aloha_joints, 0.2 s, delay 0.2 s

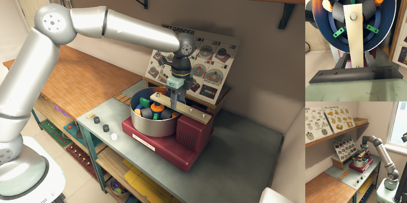R joints 8 36 -33 78 20 71 48, 558 -281 1072, 0 -1 -100, 100 1 0, 54. Torso joints 538. Base. Camera 64 -556 1494, 62 50 -60, 63 -78 0
[0.131, 0.634, -0.579, 1.357, 0.342, 1.243, 0.835, 0.49, 0.538, 0.000, 0.000, 0.000]

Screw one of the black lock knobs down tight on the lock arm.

[0.023, 0.443, -0.561, 1.604, 0.247, 1.163, 0.715, 0.47, 0.538, 0.000, 0.000, 0.000]
